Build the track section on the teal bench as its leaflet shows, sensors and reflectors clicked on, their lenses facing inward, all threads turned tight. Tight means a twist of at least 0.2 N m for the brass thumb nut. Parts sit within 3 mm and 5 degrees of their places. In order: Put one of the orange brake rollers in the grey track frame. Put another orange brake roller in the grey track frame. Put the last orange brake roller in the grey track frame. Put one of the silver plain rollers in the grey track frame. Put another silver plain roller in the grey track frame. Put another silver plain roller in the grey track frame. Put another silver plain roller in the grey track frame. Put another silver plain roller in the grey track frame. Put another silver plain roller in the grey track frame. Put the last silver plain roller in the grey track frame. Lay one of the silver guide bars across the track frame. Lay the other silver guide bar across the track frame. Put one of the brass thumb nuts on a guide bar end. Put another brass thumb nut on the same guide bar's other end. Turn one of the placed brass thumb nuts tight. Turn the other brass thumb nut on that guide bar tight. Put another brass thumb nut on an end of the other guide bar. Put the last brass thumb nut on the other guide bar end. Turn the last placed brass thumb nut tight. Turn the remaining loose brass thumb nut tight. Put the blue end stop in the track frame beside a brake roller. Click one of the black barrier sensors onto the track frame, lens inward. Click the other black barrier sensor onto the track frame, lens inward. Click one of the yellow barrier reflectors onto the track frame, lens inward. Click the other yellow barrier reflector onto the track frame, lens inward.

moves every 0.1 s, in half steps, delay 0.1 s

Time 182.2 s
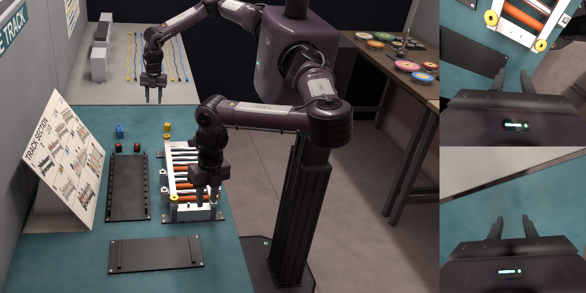C532 R440714674500600499600500501042e502606691 L504694481499600500587501550033e567605448

R475504537501488502500
R492502516
hold
hold
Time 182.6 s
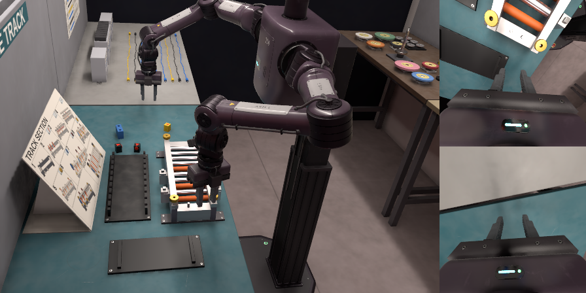C532 R436715679500600500600500506042e500607690 L504694481499600500587501550033e567605448

hold
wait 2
R502498499
R502498496 L502500499
hold
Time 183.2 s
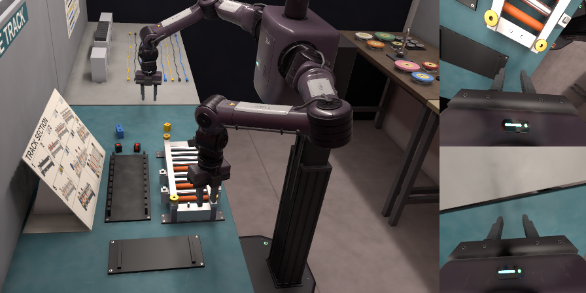C532 R436715679500600500600500506042e500607690 L504694481499600500587501550033e567605448

hold
R503498500
hold
B500502505
B501506517
